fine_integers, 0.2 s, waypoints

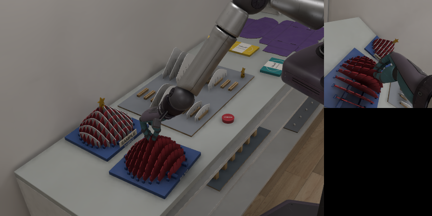R 309 577 137, 9 -3 -100, 89 46 7, 0, tips 15 39 124, 24 53 125, 7 53 125, -10 41 61, -21 40 55. Base. Camera -657 1034 997, 73 -38 -57, -51 -86 -7
30896,57744,13672,15927,25993,384,0,1535,3915,12445,2357,5311,12532,673,5298,12510,-988,4115,6102,-2106,4035,5503,0,0,0

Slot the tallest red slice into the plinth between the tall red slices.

31058,57339,13342,15986,26071,494,0,1535,4015,12445,2357,5210,12531,651,5100,12416,-1005,4040,6148,-2065,4036,5496,-34,28,1
